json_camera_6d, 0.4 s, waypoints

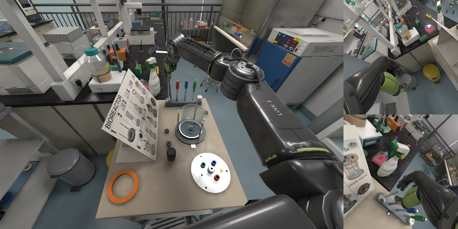R -21 -214 704, 0 70 71, -25 -69 68, 22, tips 15 28 124, 23 66 125, 7 65 125, -10 40 66, -21 39 60. L -475 -40 256, -1 69 72, 25 70 -67, 32, tips 15 -23 124, 21 -71 125, 4 -70 125, -12 -71 121, -27 -72 109. Base. Head -15 46. Camera 583, 0 -69 -72
{"right": {"position": [-0.021, -0.214, 0.704], "rotation": [-0.969, 0.175, -0.177, -0.249, -0.693, 0.676], "gripper": 0.022, "thumb": [0.015, 0.028, 0.124], "index": [0.023, 0.066, 0.125], "middle": [0.007, 0.065, 0.125], "ring": [-0.010, 0.040, 0.066], "little": [-0.021, 0.039, 0.060]}, "left": {"position": [-0.475, -0.040, 0.256], "rotation": [0.967, -0.175, 0.186, 0.255, 0.698, -0.669], "gripper": 0.032, "thumb": [0.015, -0.023, 0.124], "index": [0.021, -0.071, 0.125], "middle": [0.004, -0.070, 0.125], "ring": [-0.012, -0.071, 0.121], "little": [-0.027, -0.072, 0.109]}, "base": [0.000, 0.000, 0.000], "head": [-0.260, 0.803]}

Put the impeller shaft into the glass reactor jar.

{"right": {"position": [-0.020, -0.185, 0.746], "rotation": [-0.969, 0.175, -0.178, -0.249, -0.693, 0.677], "gripper": 0.022, "thumb": [0.015, 0.028, 0.124], "index": [0.023, 0.066, 0.125], "middle": [0.006, 0.065, 0.125], "ring": [-0.010, 0.040, 0.067], "little": [-0.022, 0.039, 0.060]}, "left": {"position": [-0.475, -0.041, 0.256], "rotation": [0.967, -0.174, 0.186, 0.255, 0.698, -0.669], "gripper": 0.032, "thumb": [0.016, -0.024, 0.124], "index": [0.021, -0.071, 0.125], "middle": [0.004, -0.070, 0.125], "ring": [-0.012, -0.071, 0.121], "little": [-0.027, -0.073, 0.109]}, "base": [0.000, 0.000, 0.000], "head": [-0.257, 0.803]}
